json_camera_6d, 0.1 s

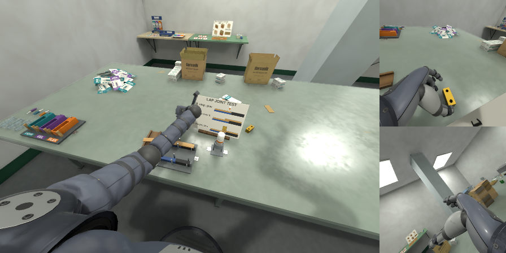R 411 -290 138, -3 -69 72, 93 -29 -23, 96, tips 15 -12 123, 21 106 124, 4 106 125, -13 107 122, -28 104 102. L -31 -100 857, 21 8 98, 95 24 -22, 49, tips 15 -3 124, 15 -91 125, 6 -43 74, -10 -40 66, -21 -39 60. Base. Head 17 45. Camera 609, 0 -70 -71
{"right": {"position": [0.411, -0.290, 0.138], "rotation": [-0.368, -0.663, -0.651, 0.929, -0.285, -0.235], "gripper": 0.096, "thumb": [0.015, -0.012, 0.123], "index": [0.021, 0.106, 0.124], "middle": [0.004, 0.106, 0.125], "ring": [-0.013, 0.107, 0.122], "little": [-0.028, 0.104, 0.102]}, "left": {"position": [-0.031, -0.100, 0.857], "rotation": [0.246, -0.969, 0.022, 0.947, 0.235, -0.220], "gripper": 0.049, "thumb": [0.015, -0.003, 0.124], "index": [0.015, -0.091, 0.125], "middle": [0.006, -0.043, 0.074], "ring": [-0.010, -0.040, 0.066], "little": [-0.021, -0.039, 0.060]}, "base": [0.000, 0.000, 0.000], "head": [0.304, 0.788]}

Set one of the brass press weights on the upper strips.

{"right": {"position": [0.411, -0.291, 0.137], "rotation": [-0.369, -0.663, -0.652, 0.929, -0.286, -0.235], "gripper": 0.096, "thumb": [0.015, -0.012, 0.123], "index": [0.021, 0.106, 0.124], "middle": [0.004, 0.106, 0.125], "ring": [-0.013, 0.107, 0.122], "little": [-0.028, 0.104, 0.102]}, "left": {"position": [-0.030, -0.097, 0.868], "rotation": [0.228, -0.973, 0.024, 0.952, 0.218, -0.214], "gripper": 0.049, "thumb": [0.015, -0.003, 0.124], "index": [0.015, -0.091, 0.125], "middle": [0.006, -0.043, 0.074], "ring": [-0.010, -0.040, 0.066], "little": [-0.021, -0.039, 0.060]}, "base": [0.000, 0.000, 0.000], "head": [0.302, 0.787]}
